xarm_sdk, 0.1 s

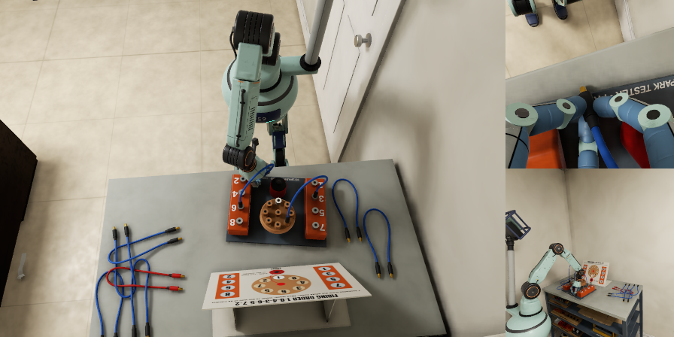R 383 -44 37, -20 30 -93, 72 69 7, 8, tips 0 -12 144, 10 6 144, -10 4 145. Base. Camera 1010 -122 1213, -49 4 -87, 8 100 0
arm.set_servo_cartesian([383.4, -44.5, 36.5, 175.7, -20.6, 135.2])
arm.set_gripper_position(45)
arm.move_thumb(0.0, -12.2, 144.4)
arm.move_index(10.0, 6.3, 144.2)
arm.move_middle(-10.4, 4.2, 144.6)
base.move(0.0, 0.0, 0.0)

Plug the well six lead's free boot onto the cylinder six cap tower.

arm.set_servo_cartesian([384.1, -44.4, 36.5, 175.6, -20.5, 135.2])
arm.set_gripper_position(232)
arm.move_thumb(0.0, 19.2, 119.9)
arm.move_index(-26.8, -15.8, 105.3)
arm.move_middle(28.6, -15.8, 104.7)
base.move(0.1, -0.1, 0.0)
